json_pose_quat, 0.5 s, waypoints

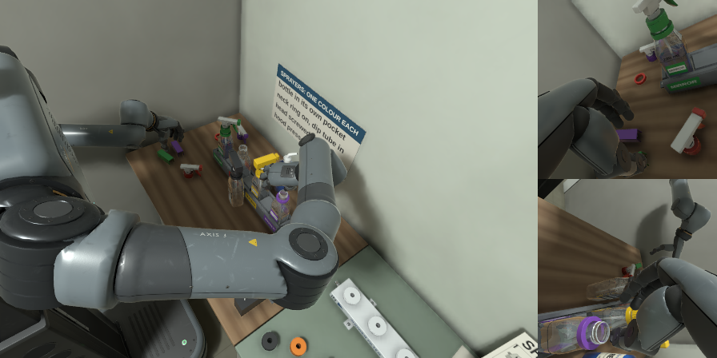R 570 -68 212, 27 31 -91, -70 71 4, 36, tips 17 20 124, 26 73 125, 6 73 125, -15 73 121. L 399 328 145, 1 0 -100, -87 -49 -1, 46, tips 17 -15 123, 26 -78 124, 6 -78 125, -15 -79 121. Base. Camera 172 -465 907, 43 48 -77, 81 -58 9
{"right": {"position": [0.570, -0.068, 0.212], "rotation": [0.188, -0.367, 0.906, 0.096], "gripper": 0.036, "thumb": [0.017, 0.020, 0.124], "index": [0.026, 0.073, 0.125], "middle": [0.006, 0.073, 0.125], "ring": [-0.015, 0.073, 0.121]}, "left": {"position": [0.399, 0.328, 0.145], "rotation": [0.002, -0.864, 0.503, -0.003], "gripper": 0.046, "thumb": [0.017, -0.015, 0.123], "index": [0.026, -0.078, 0.124], "middle": [0.006, -0.078, 0.125], "ring": [-0.015, -0.079, 0.121]}, "base": [0.000, 0.000, 0.000]}

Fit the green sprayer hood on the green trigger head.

{"right": {"index": [0.026, 0.072, 0.125], "middle": [0.006, 0.073, 0.124], "ring": [-0.015, 0.072, 0.121]}, "left": {"position": [0.380, 0.417, 0.085], "rotation": [0.000, -0.872, 0.489, 0.000]}}
